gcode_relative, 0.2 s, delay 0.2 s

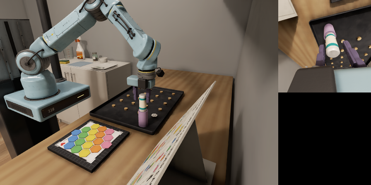R 624 85 910, 1 0 -100, -100 -1 -1, 44. Base. Camera 883 -437 1184, -45 80 -39, 88 48 -2

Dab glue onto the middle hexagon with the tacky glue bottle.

G91 G1 X-1.3 Y-0.6 Z-1.5
